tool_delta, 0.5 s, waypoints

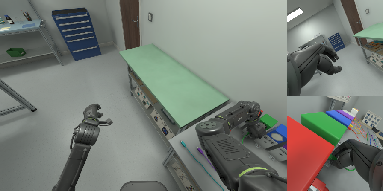R 611 608 267, 23 96 15, 55 0 -84, 11, tips 11 29 104, 17 53 105, 5 52 104, -9 36 47, -18 35 43. L -235 497 332, 3 85 52, 48 44 -76, 21, tips 13 -22 105, 20 -57 105, 6 -56 105, -8 -34 55, -18 -33 50. Base. Head 0 48. Camera 1513, 0 74 67, 100 0 0

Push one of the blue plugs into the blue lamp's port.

R455497442498498507508t501494500i501503500m500503500r500498505l500498504 L499500499500500500499t500500500i500500500m500500500r500500500l500500500
